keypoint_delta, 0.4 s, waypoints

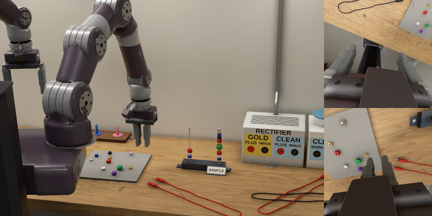R -86 719 1643, 1 100 0, 96 -1 -29, 20. L -436 507 1586, 0 100 0, 100 0 -1, 94. Base. Camera 823, -1 34 94, 100 3 0

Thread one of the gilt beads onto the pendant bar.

R458551495497499497499500507 L499500500501500500501501500 B500500500
